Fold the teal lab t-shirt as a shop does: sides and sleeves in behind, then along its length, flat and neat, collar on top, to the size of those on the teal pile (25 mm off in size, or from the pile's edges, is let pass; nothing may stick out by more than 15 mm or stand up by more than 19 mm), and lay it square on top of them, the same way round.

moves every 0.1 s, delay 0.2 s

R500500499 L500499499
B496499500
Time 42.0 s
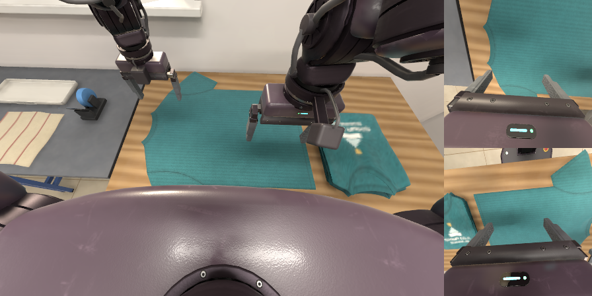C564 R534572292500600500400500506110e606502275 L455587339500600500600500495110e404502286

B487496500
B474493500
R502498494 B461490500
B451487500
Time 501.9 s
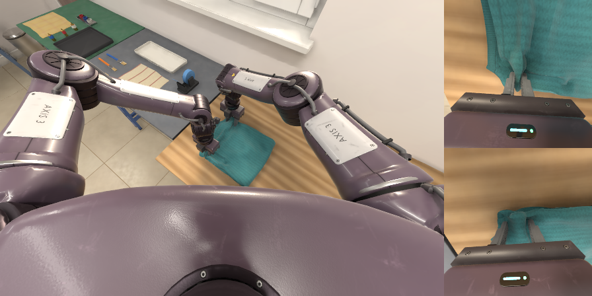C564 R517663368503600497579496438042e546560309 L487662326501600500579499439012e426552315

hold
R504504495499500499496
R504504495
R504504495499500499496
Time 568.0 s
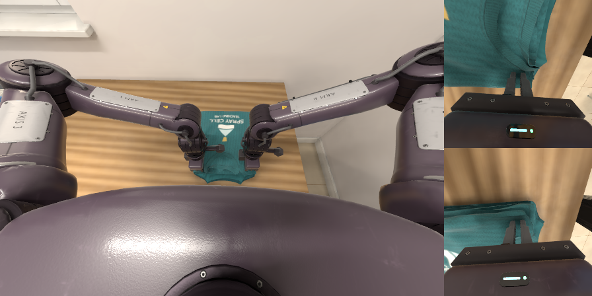C564 R531653305501600500498500400010e592543304 L480653306500600501497501400009e414553310

R499500499 L500501499
R499501499501500501500 L500502499499499500500
R500501499
L500501498
R500501499 L500501498
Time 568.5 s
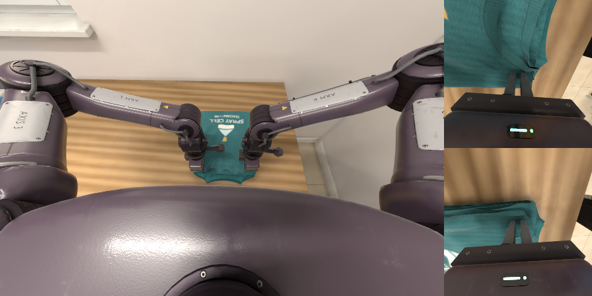C564 R530653305500600500498500400010e592543304 L480653306500600500498500400009e414553310

hold
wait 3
R500500498 L500500498
R500500497 L500500497e501497501
R500500495 L500500496500501499500
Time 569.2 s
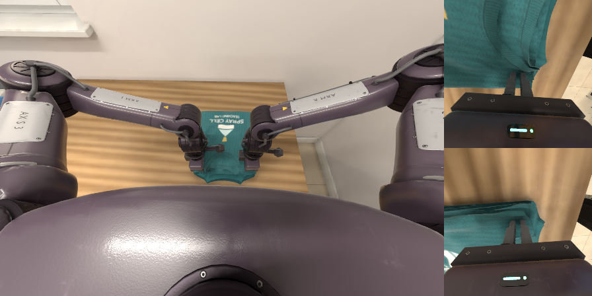C564 R530653305500600500498500400010e593544303 L480653306500600500498500400009e414553310

R500500495 L500500496
R500500495 L499501495
R501500495 L499501495
R501500495 L499500496
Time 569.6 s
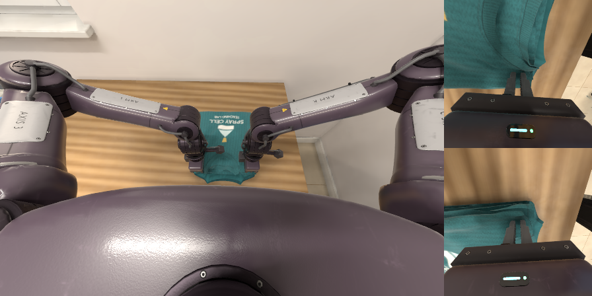C564 R530654304500600500498500400010e593544303 L480654305501600500497500400009e414553310

R500500496 L499500496
hold
R500500498
hold
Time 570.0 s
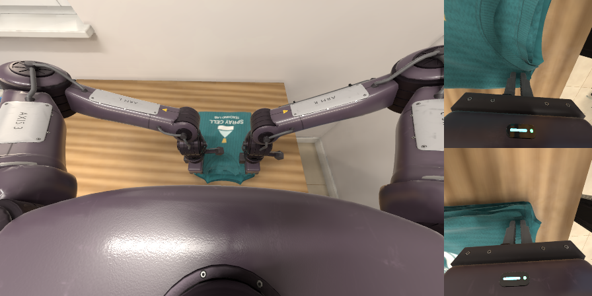C564 R531654302500600501498501400010e593544303 L480654303501600500497500400009e413553310

hold
hold
R500500499
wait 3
L500501499
R500501499
hold
R500501499 L500502498
hold
R500502498
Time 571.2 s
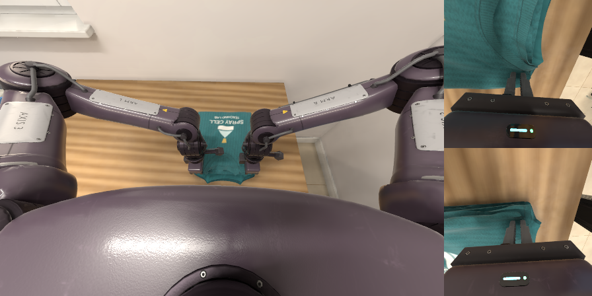C564 R531654302500600501498500400010e593545303 L480654303501600500497500400009e413554310

hold
hold
R500501498499500499500 L500502498
R500501497 L499502497
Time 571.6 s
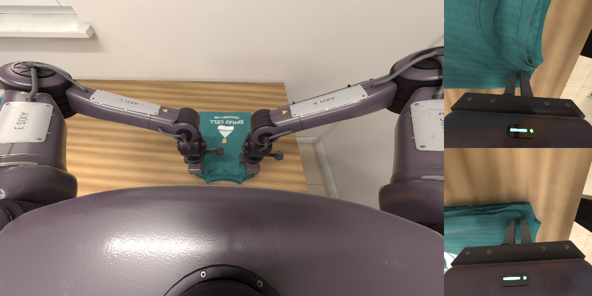C564 R531654302500600501498501400010e593545303 L480654303501600500497500400009e414554310

R500502496 L499502496
R501502495 L499502495
R501501495 L499502494
R501501494 L499502494
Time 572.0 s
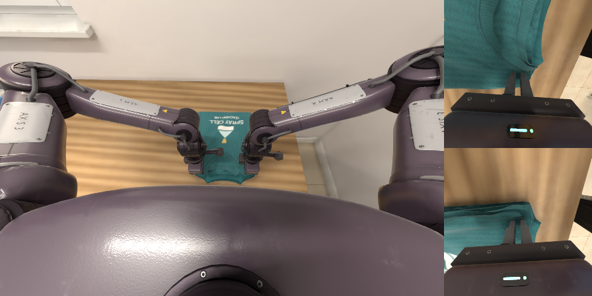C564 R530654302500600500498500400010e592545304 L480654303501600500497500400009e413554310

L499502494
R501502495 L499502494
R501501495 L499502495
hold
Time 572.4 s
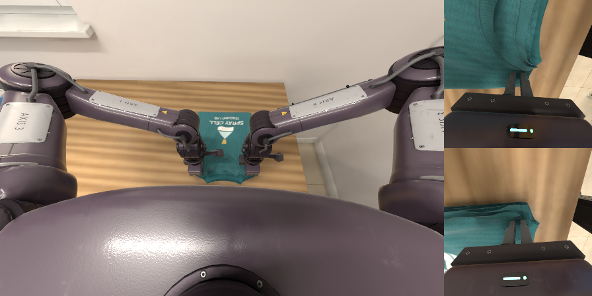C564 R531654301500600500498500400010e593545304 L480654302501600501497501400009e413554310

hold
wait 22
R500499498 L499500497
R500495498 L499499497
R500491498 L500497498
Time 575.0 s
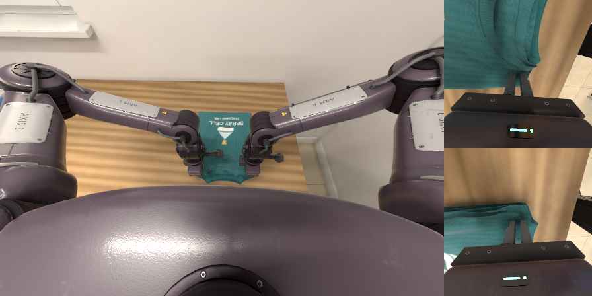C564 R531654300500600500498500400010e593545303 L480654301501600500497500400009e413554309

R500488499 L500494498
R499488499500500501500 L500492499
R498490500 L500491499
R494492502 L500491500
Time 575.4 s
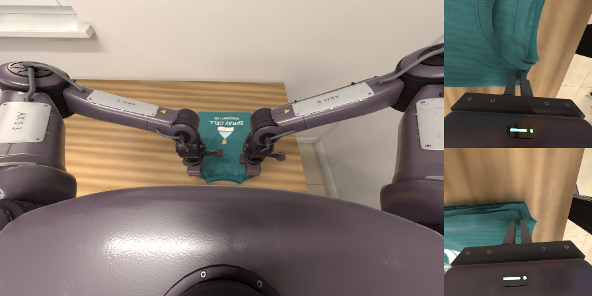C564 R531650300500600500498500400010e593543303 L479653301500600500497500400009e413553310

R489493503 L500491500500500499500
R485494504 L499492500500500497500
R482495504 L497492500500500496500
R481496504 L494492501500500495500
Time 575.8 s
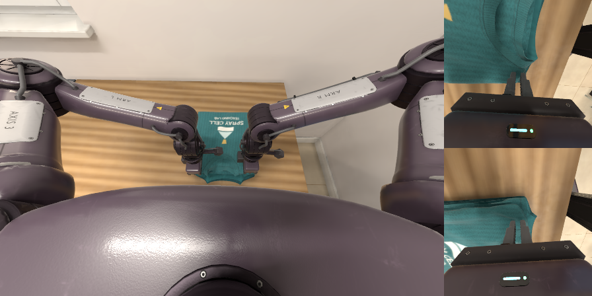C564 R527647301500600500498500400010e592541304 L479649301502600500497500400009e411551309

R481497505e482498507 L493492502500500494500
R482498504 L491492503500500494500
R484499503 L489493504500500495500
R485500502 L487493504499500495500
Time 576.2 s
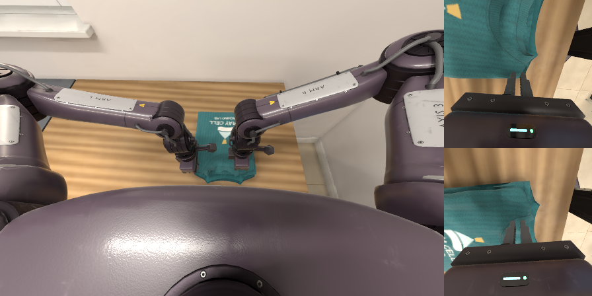C564 R519645304500600500498500400010e585541307 L477646302510600499497500400009e403550304

R485502502 L485493505499500495500
R485503502 L483493505500500495500
R486503502 L483494505500500495500
R487504501 L484495505500500495500
